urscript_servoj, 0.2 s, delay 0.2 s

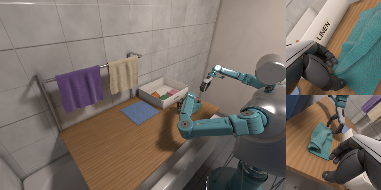R joints 88 48 -63 82 112 -74 -53, 576 -207 108, 2 14 -99, 15 98 14, 30, tips 15 24 124, 21 69 125, 4 69 125. L joints 75 38 -64 108 47 -73 38, 577 115 30, 1 -1 -100, -90 43 -2, 44, tips 15 -17 125, 21 -76 126, 4 -77 125. Torso joints 185. Base. Camera 24 974 762, 67 -53 -51, -63 -78 -1
servoj([1.5284, 0.8463, -1.0995, 1.4342, 1.9603, -1.2950, -0.9219]) # right
rq_move(174) # right
set_thumb([0.015, 0.024, 0.124]) # right
set_index([0.021, 0.069, 0.125]) # right
set_middle([0.004, 0.069, 0.125]) # right
servoj([1.3116, 0.6572, -1.1178, 1.8764, 0.8286, -1.2667, 0.6562]) # left
rq_move(138) # left
set_thumb([0.015, -0.017, 0.125]) # left
set_index([0.021, -0.076, 0.126]) # left
set_middle([0.004, -0.077, 0.125]) # left
set_torso([0.185])
set_base([0.000, 0.000, 0.0000])

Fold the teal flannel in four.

rq_move(175) # right
set_thumb([0.015, 0.024, 0.125]) # right
set_index([0.021, 0.070, 0.125]) # right
servoj([1.3046, 0.6587, -1.1192, 1.8760, 0.8224, -1.2591, 0.6550]) # left
rq_move(145) # left
set_thumb([0.015, -0.020, 0.125]) # left
set_index([0.022, -0.073, 0.126]) # left
set_middle([0.004, -0.074, 0.125]) # left
